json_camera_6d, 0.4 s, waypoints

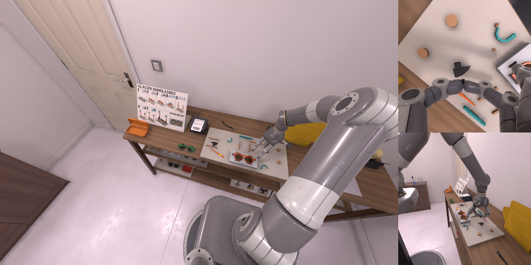R 457 95 916, 3 61 79, -89 38 -26, 0, tips 0 -15 158, 30 96 176, 0 8 160, -30 95 176. Base. Camera 869, 0 -61 -80
{"arm": {"position": [0.457, 0.095, 0.916], "rotation": [0.457, 0.699, -0.550, -0.889, 0.379, -0.256], "gripper": 0.000, "thumb": [0.000, -0.015, 0.158], "index": [0.030, 0.096, 0.176], "middle": [0.000, 0.008, 0.160], "ring": [-0.030, 0.095, 0.176]}, "base": [0.000, 0.000, 0.000]}

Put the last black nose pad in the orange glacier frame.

{"arm": {"position": [0.361, 0.115, 0.885], "rotation": [0.060, 0.781, -0.621, -0.997, 0.082, 0.008], "gripper": 0.000, "thumb": [0.000, -0.011, 0.156], "index": [0.030, 0.096, 0.176], "middle": [0.000, 0.000, 0.156], "ring": [-0.030, 0.095, 0.176]}, "base": [0.000, 0.000, 0.000]}
